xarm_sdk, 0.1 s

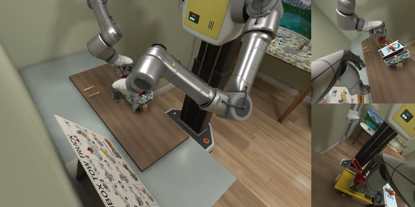R 486 -124 972, -3 1 -100, -99 10 3, 18, tips 14 26 134, 17 71 136, 7 49 68, -12 47 60. L 620 96 1036, 0 -1 -100, -18 98 -1, 60, tips 12 -13 134, 25 -89 136, 7 -89 136, -11 -43 71. Base. Camera 879 523 1535, -49 -51 -70, -77 64 7
right.set_servo_cartesian([486.2, -123.8, 972.1, 178.1, 0.6, -95.8])
right.set_gripper_position(147)
right.move_thumb(14.5, 25.7, 133.9)
right.move_index(16.8, 71.0, 135.6)
right.move_middle(7.2, 48.5, 67.8)
right.move_ring(-11.6, 47.0, 60.1)
left.set_servo_cartesian([620.3, 95.6, 1035.8, -179.6, -0.3, -169.4])
left.set_gripper_position(490)
left.move_thumb(12.4, -12.8, 134.1)
left.move_index(25.4, -89.1, 135.6)
left.move_middle(7.2, -88.6, 135.6)
left.move_ring(-10.6, -43.3, 71.1)
base.move(0.0, 0.0, 0.0)

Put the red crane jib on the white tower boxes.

right.set_servo_cartesian([486.4, -124.7, 980.3, 178.1, 0.6, -95.8])
right.set_gripper_position(255)
right.move_thumb(13.5, 16.7, 133.9)
right.move_index(16.8, 83.0, 135.6)
right.move_middle(7.2, 47.5, 73.8)
right.move_ring(-11.5, 46.0, 65.1)
left.set_servo_cartesian([620.2, 95.6, 1035.8, -179.6, -0.2, -169.4])
left.move_thumb(12.2, -12.8, 134.1)
left.move_index(25.7, -89.7, 135.6)
left.move_middle(7.2, -88.9, 135.6)
left.move_ring(-10.5, -43.4, 70.5)
